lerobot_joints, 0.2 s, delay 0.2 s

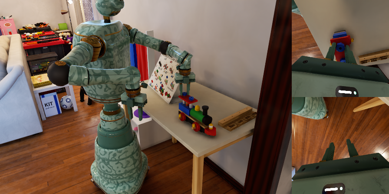R joints 68 86 -80 130 -130 93 113, 322 -373 181, 0 1 -100, 99 -11 0, 39. L joints 75 2 -78 68 104 -112 -151, 505 -18 160, 0 0 -100, 94 33 0, 29. Torso joints 372. Base. Camera 657 -1221 711, -28 86 -43, 96 28 -6
{"right_j1.pos": 68.0, "right_j2.pos": 86.0, "right_j3.pos": -79.5, "right_j4.pos": 129.6, "right_j5.pos": -130.0, "right_j6.pos": 93.0, "right_j7.pos": 113.2, "right_grip.pos": 35, "left_j1.pos": 75.3, "left_j2.pos": 2.4, "left_j3.pos": -78.2, "left_j4.pos": 67.8, "left_j5.pos": 104.1, "left_j6.pos": -112.5, "left_j7.pos": -151.1, "left_grip.pos": 26, "t1.pos": 372.1, "forward.pos": 0.0, "left.pos": 0.0, "turn_left.pos": 0.0}

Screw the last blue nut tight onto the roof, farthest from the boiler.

{"right_j1.pos": 68.0, "right_j2.pos": 86.0, "right_j3.pos": -79.5, "right_j4.pos": 129.6, "right_j5.pos": -130.1, "right_j6.pos": 93.0, "right_j7.pos": 113.2, "right_grip.pos": 35, "left_j1.pos": 75.3, "left_j2.pos": 2.6, "left_j3.pos": -78.4, "left_j4.pos": 68.0, "left_j5.pos": 104.3, "left_j6.pos": -112.4, "left_j7.pos": -149.0, "left_grip.pos": 33, "t1.pos": 372.1, "forward.pos": -0.1, "left.pos": 0.2, "turn_left.pos": 0.0}
